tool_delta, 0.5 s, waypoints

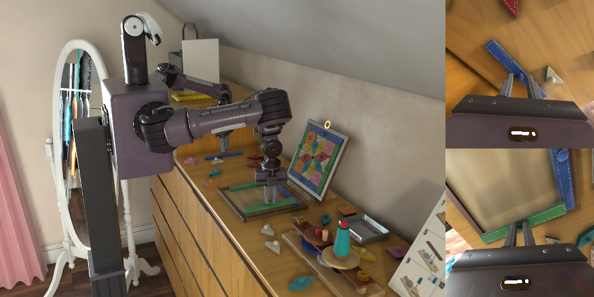R 160 678 1273, 0 100 0, 100 0 4, 13. L -2 683 1831, 1 100 0, -45 1 -90, 28. Base. Camera 1759, -1 35 94, 100 2 0

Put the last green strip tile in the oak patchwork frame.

R498501507501500500487 L496502509499499501500 B500500500
